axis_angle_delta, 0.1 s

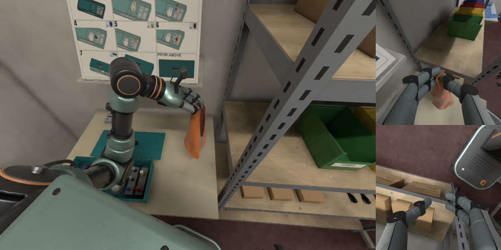R 221 -257 775, 17 -5 -98, -55 83 -14, 26, tips 0 -22 145, 12 21 147, -12 21 146. L 475 134 1160, 55 -57 -61, -76 -64 -8, 0, tips 0 7 146, 12 -4 148, -12 -4 147. Base. Head 22 50. Camera 123 29 1491, 60 24 -77, 37 -93 0

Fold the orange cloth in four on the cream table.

right position: 0.0 0.0 0.0; gripper: 2.6; thumb: 0.0 0.0 0.0; index: 0.0 0.1 0.0; middle: 0.0 0.0 0.0
left position: 0.0 0.0 0.0; thumb: 0.0 -1.9 -1.0; index: 0.0 1.6 -0.8; middle: 0.0 1.4 -0.7
base: 0.0 0.0 0.0
